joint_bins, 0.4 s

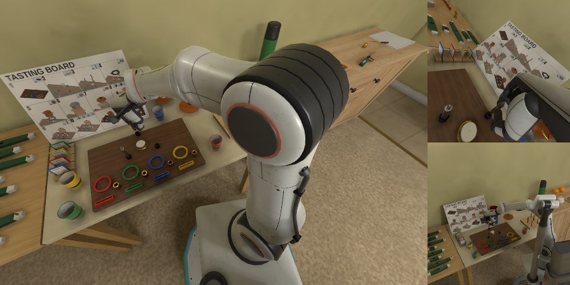R joints -36 8 111 14 25 -34, 527 399 77, 5 5 -100, 68 73 7, 0, tips 25 51 154, 26 80 156, 9 64 89, -15 61 80, -31 60 72. Torso joints 358. Base. Camera 12 146 614, 57 -10 -82, -17 -99 0

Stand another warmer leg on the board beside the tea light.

127 129 129 131 125 127 0 128 128 128 128 128 128 128 128 128 128 128 128 128 128 128 128 128 128 128
